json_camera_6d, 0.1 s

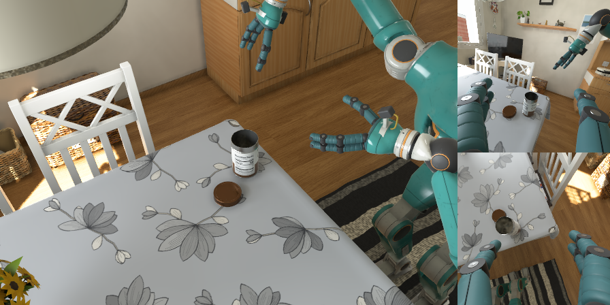R 69 -273 1196, -34 77 54, -24 -63 74, 111, tips 0 -64 149, 12 65 149, -12 65 149. L 231 -71 951, -78 -33 52, 59 -65 47, 126, tips 0 75 145, 12 -74 147, -12 -74 147. Camera 959, -5 -71 -70
{"right": {"position": [0.069, -0.273, 1.196], "rotation": [-0.911, -0.118, -0.396, -0.240, -0.627, 0.741], "gripper": 0.111, "thumb": [0.000, -0.064, 0.149], "index": [0.012, 0.065, 0.149], "middle": [-0.012, 0.065, 0.149]}, "left": {"position": [0.231, -0.071, 0.951], "rotation": [-0.182, -0.681, -0.709, 0.594, -0.651, 0.473], "gripper": 0.126, "thumb": [0.000, 0.075, 0.145], "index": [0.012, -0.074, 0.147], "middle": [-0.012, -0.074, 0.147]}}

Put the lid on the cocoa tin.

{"right": {"position": [0.052, -0.224, 1.205], "rotation": [-0.910, -0.087, -0.406, -0.265, -0.630, 0.730], "gripper": 0.126, "thumb": [0.000, -0.072, 0.146], "index": [0.012, 0.071, 0.147], "middle": [-0.012, 0.071, 0.147]}, "left": {"position": [0.220, -0.053, 0.986], "rotation": [-0.179, -0.696, -0.695, 0.616, -0.630, 0.473], "gripper": 0.126, "thumb": [0.000, 0.075, 0.145], "index": [0.012, -0.074, 0.147], "middle": [-0.012, -0.074, 0.147]}}
